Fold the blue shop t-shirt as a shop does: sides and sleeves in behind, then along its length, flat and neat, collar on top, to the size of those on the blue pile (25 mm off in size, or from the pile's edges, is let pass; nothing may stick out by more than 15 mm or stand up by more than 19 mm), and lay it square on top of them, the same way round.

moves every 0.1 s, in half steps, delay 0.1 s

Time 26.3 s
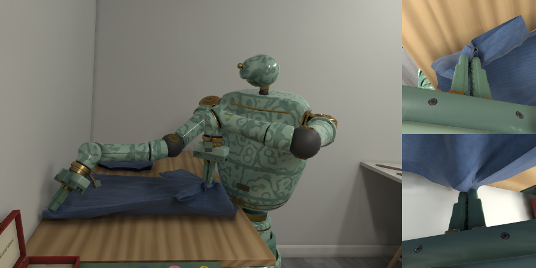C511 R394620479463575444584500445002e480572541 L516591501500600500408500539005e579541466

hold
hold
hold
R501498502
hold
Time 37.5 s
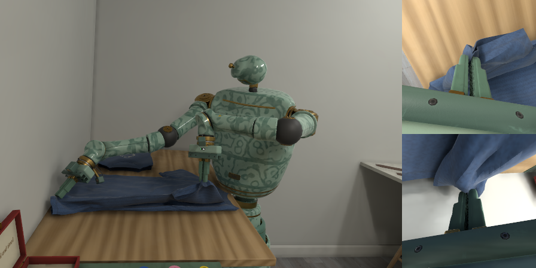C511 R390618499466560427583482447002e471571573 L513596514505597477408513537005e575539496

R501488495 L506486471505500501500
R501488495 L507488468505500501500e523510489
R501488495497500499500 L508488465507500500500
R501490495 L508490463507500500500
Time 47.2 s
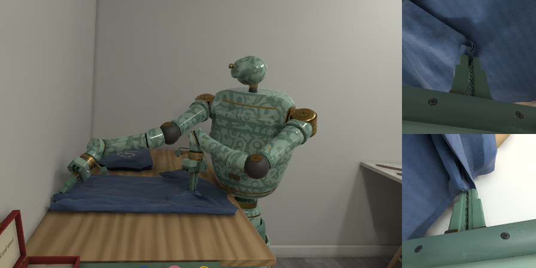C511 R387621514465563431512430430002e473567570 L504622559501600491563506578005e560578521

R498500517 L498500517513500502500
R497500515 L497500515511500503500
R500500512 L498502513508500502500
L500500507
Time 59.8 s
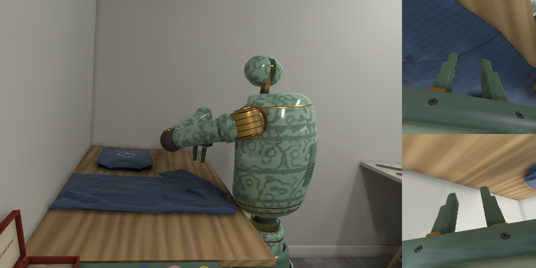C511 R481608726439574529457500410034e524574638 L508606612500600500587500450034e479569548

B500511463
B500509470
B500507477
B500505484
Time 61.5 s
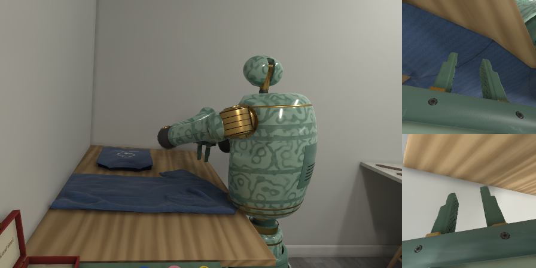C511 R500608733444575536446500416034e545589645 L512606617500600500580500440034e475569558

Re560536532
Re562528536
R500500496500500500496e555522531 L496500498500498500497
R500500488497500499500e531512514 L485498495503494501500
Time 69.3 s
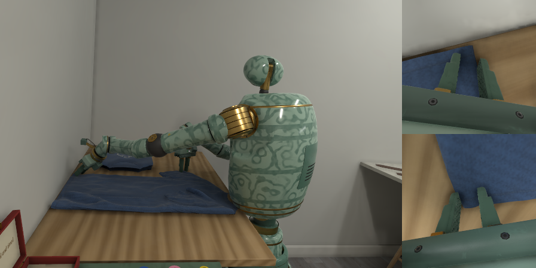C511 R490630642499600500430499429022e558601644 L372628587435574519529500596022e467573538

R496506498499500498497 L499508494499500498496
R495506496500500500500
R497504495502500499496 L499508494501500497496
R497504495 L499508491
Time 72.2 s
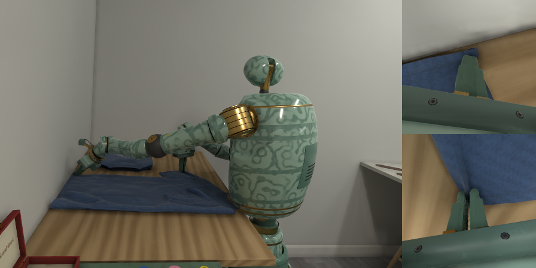C511 R488630640500600500429500429005e556600642 L371628585436574520529500596000e467574536

L501488497497498499509
L503482501500500500520
L503486501
L502492503500500500510
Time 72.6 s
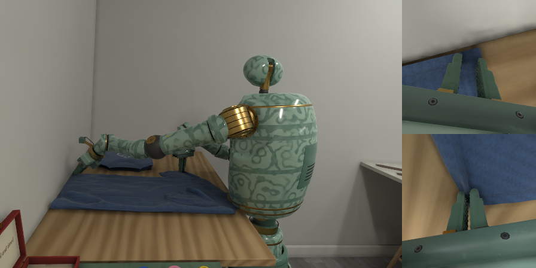C511 R487630639500600500429500429005e555600642 L372626584436575519529501596022e467574534

L503498505
L505502504
L504504502
hold
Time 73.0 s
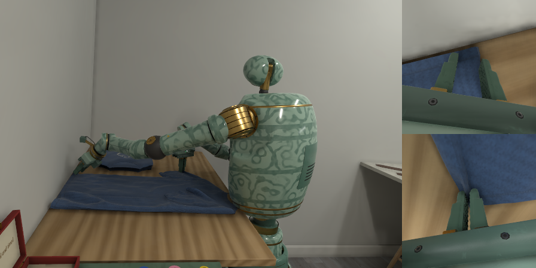C511 R487630639500600500429500429005e556600642 L372626585436574518528501596032e467574534

hold
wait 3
L498500501
hold
hold
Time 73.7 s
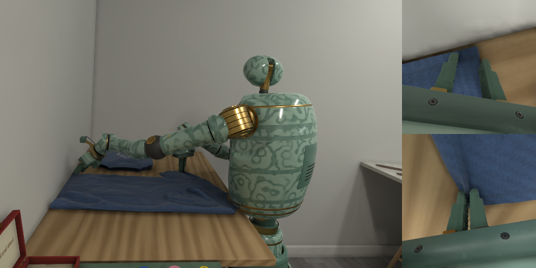C511 R487630639500600500429500429005e556600642 L372626585436574519529501596032e467574534

hold
L500506500
L500514500502500499500
L502516499
L502514499
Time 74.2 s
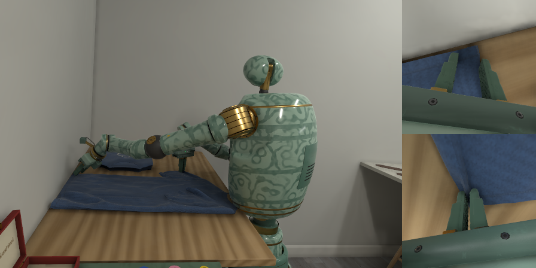C511 R487630639500600500429500429005e556600642 L372627585436575519529500596032e467574535

L500510500
L500510500
hold
hold
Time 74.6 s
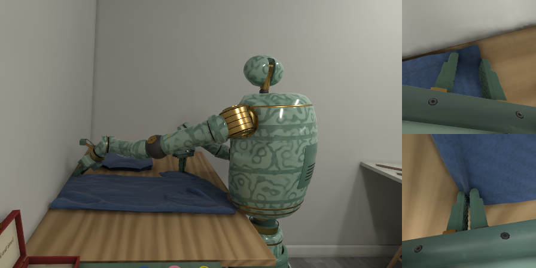C511 R487630639500600500429499429005e556600642 L372628585436574519529500596032e467574536

hold
hold
hold
L502508499
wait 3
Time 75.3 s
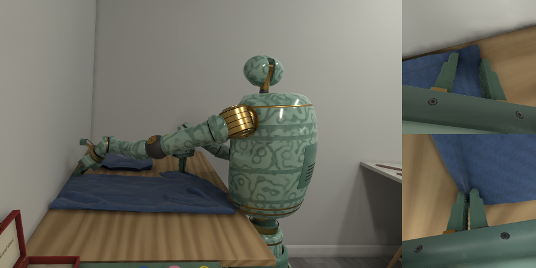C511 R487630639500600500429499429005e556600642 L372628585436574519529500596032e467574536

hold
L500508500499500498496
hold
L501508497502500499496
hold
L500508496499500498496
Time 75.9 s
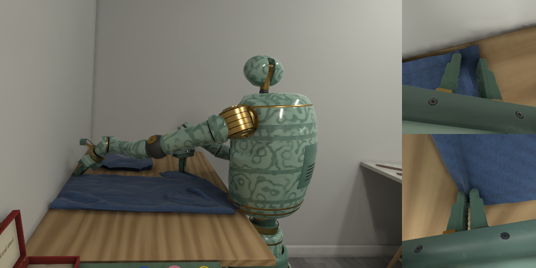C511 R487630639500600500429499429005e556600642 L372628585436574519529500596024e467574535

hold
L500508496499500498496
hold
L500510496499500498496
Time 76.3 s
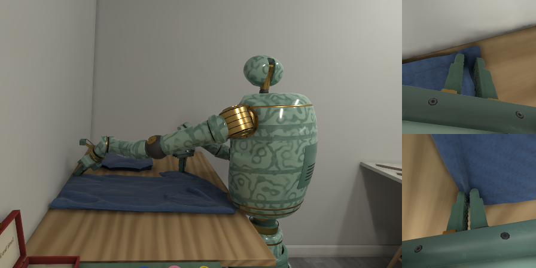C511 R487630639500600500429499429005e556600642 L372628585436574519529500596016e467574535

L499508494
L500508493499500498496
L500510493
L499510494500500500495
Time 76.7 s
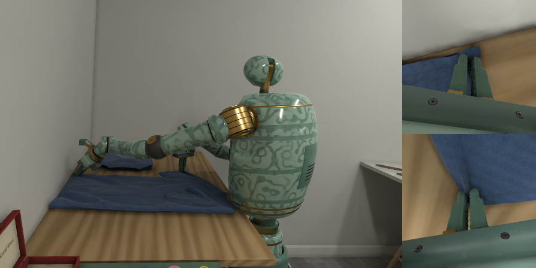C511 R487630639500600500429499429005e556600642 L372628584436574519529500596007e467575535

L499508494
L500508493499498498500
hold
L500510496
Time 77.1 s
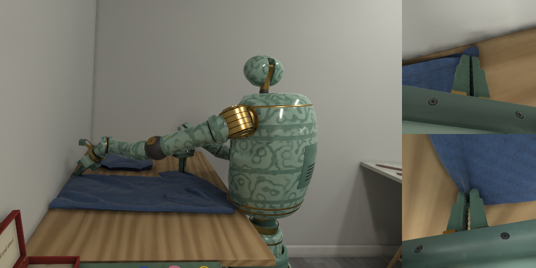C511 R487630639500600500429499429005e556600642 L372628584436574520529499596002e467575534

hold
hold
hold
hold
R501498497500494500500 L500508496501500497500
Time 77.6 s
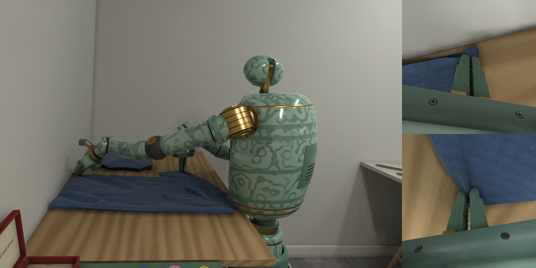C511 R487630639500600500429499429005e556600642 L372628584436574519528499596002e467575534

R501488495501490502500 L500506496502498496500
R500480493502488503500 L501502495503496498500
R500476493502486503500 L501500495505496497500
R502472492502484503500 L500498496507496496500
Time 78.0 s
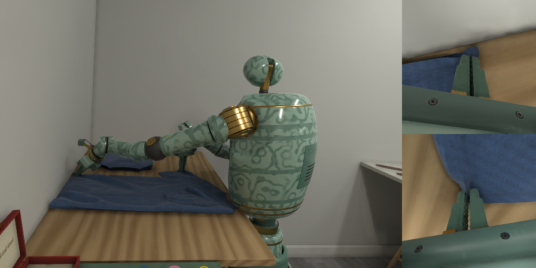C511 R487627638498600500435499424005e556600644 L372628583436574520527497596002e467575533

R503470489500482504500 L501494497508496498500
R505470488500482504500 L503492498508496498500
R504468486501482506500 L503492498508496498500
R504468484503480505500 L501490497508496498500
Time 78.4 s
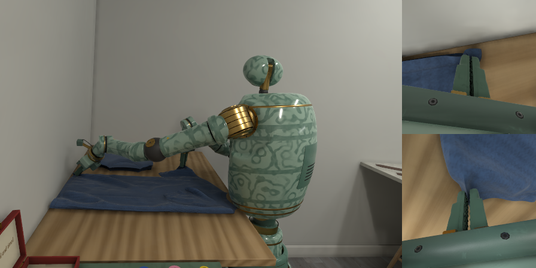C511 R488621636495600501444498417005e556598648 L372627583437575522524491597002e467576531

R505466481501478506500 L501490497510496497500
R506468478501478506500 L501490497510496497500
R507468475501478506500 L502492496511494498500
R506468471501478506500 L502492496511494498500
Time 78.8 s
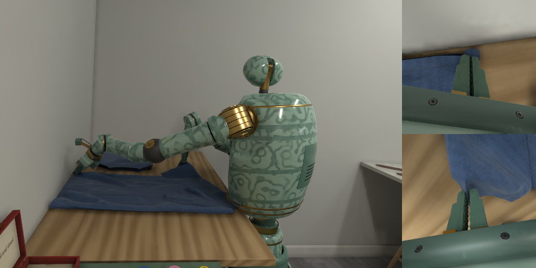C511 R489614632489599502458497409005e555595652 L372625582438574526521484597002e467576529

R506470471501478506500 L501490495510496497500
R508474470501478506500 L501490495510496497500
R507476468501478506500 L502492496511494496500
R508478465502476508500 L501492495511494496500
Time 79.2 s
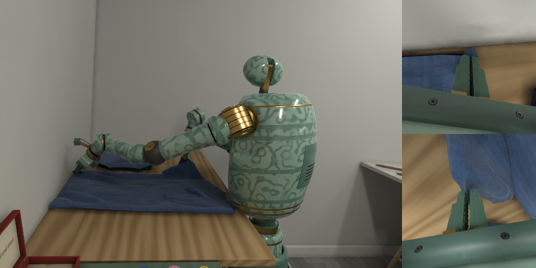C511 R491608625484599501476497403005e554592655 L372624581439573529516476596002e467578526

R507480464502476508500 L502492492510494497500
R507482464501478506500 L503492494511496498500
R508484465501480506500 L501492495511496498500
R508488465501480506500 L503494494508496498500
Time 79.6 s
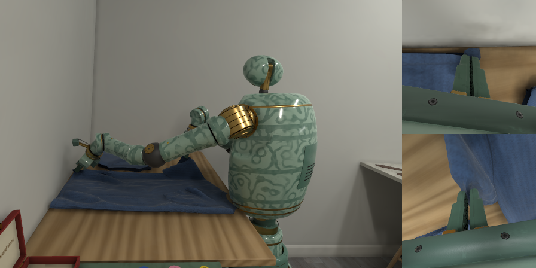C511 R492603618478598499493497400005e552591654 L373622580439572533512468594002e467579523

R508490465503480505500 L503492494508496498500
R507490468502482503500 L501492495510494497500
R505490469500482504500 L501494495508496498500
R506492471500484504500 L501496495506496499500
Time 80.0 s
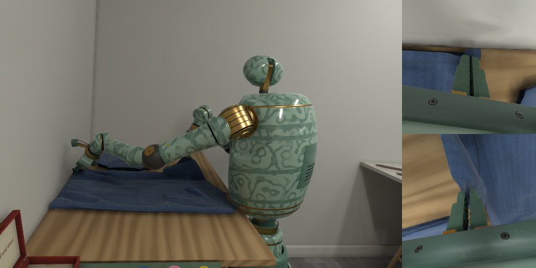C511 R493601611475597497507499400005e551591653 L373621579439571535508462592002e468580521

R506494474500486504500 L501496495508496498500
R505494476500486504500e496498498 L502494496
R505496481502488503500e497496499 L502494496503498498500
R503496489 L501496497503498498500
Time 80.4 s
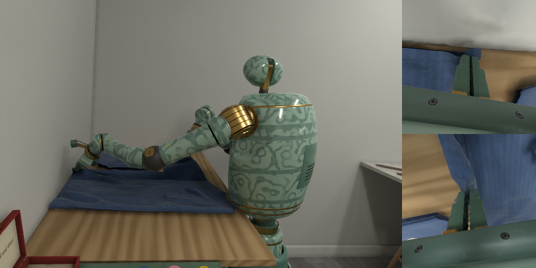C511 R494600605472596495518500402005e550591651 L373620578439571537506458591002e468581519

hold
R502500499
hold
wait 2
L502498499
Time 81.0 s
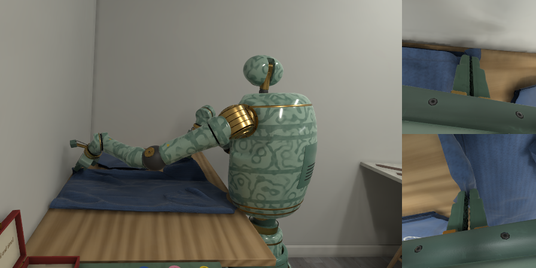C511 R495600604472596495519501402005e549590651 L373620578440571537505457590002e468580519

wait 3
B498502500
B493508500
B485516500
B478523500
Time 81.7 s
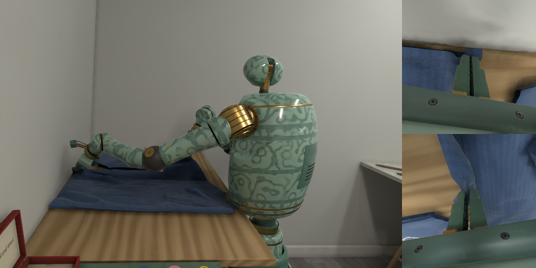C511 R495600603472596495519500402005e550590649 L374620576440571537505457590002e468581517

B473528500
B470531500
B470531500
L502498499 B473528500
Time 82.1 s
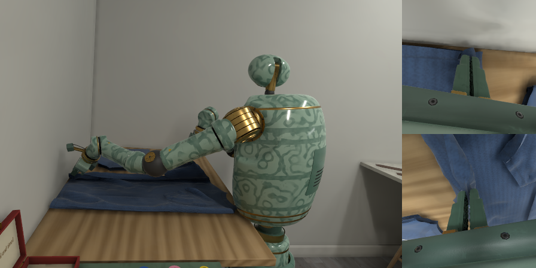C511 R498600587472596495519501402005e553591633 L377620560440571537505457590002e472581502

B478522500
B485515500
B493507500
hold
